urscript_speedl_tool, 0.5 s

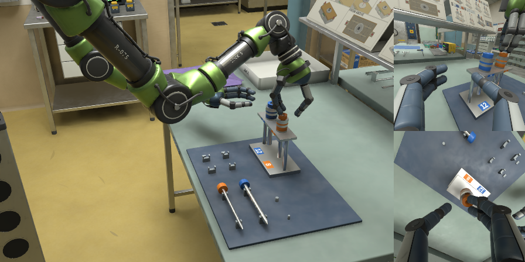R 250 524 1022, 0 100 1, -85 -1 53, 29, tips 0 -23 145, 12 23 148, -12 23 148. L 157 578 1207, 96 0 -27, -27 0 -96, 45, tips 0 31 145, 12 -30 146, -12 -30 146. Base. Camera 735, -1 50 87, 100 2 0

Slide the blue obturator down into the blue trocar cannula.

speedl(in_tool([0.128, 0.054, 0.015, 0.29, 0.73, -0.54]), a=5) # right
rq_move(186) # right
set_thumb([0.000, -0.003, 0.000]) # right
set_index([0.000, -0.003, -0.004]) # right
set_middle([0.000, -0.002, -0.004]) # right
speedl(in_tool([0.001, 0.001, -0.001, 0.00, 0.00, 0.00]), a=5) # left
rq_move(164) # left
set_thumb([0.000, 0.000, 0.000]) # left
set_index([0.000, 0.000, 0.000]) # left
set_middle([0.000, 0.000, 0.000]) # left
set_base([0.000, 0.000, 0.000])
